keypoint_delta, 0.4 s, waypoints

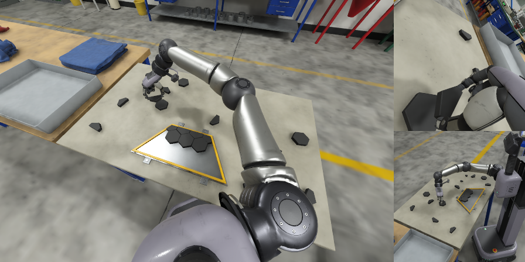R -188 416 443, 0 100 0, -96 0 -29, 34, tips 13 8 105, 12 70 105, 5 38 53, -9 37 47. Base. Head -21 58. Camera 472, 0 85 53, 100 0 0

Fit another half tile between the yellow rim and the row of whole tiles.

R503495467490499502521502505t500514499i502487499m500500500r500500500 B500500500 E500500
